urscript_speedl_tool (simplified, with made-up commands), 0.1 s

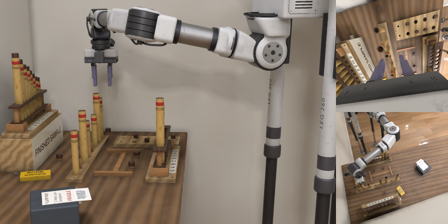R -233 318 1712, 0 100 1, 100 0 -6, 40. Base. Camera 1308, 0 24 97, 100 1 0

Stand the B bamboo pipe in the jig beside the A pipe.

speedl(in_tool([0.076, -0.075, 0.031, 0.00, 0.00, 0.00]), a=5)
rq_move(162)
set_base([0.000, 0.000, 0.00])
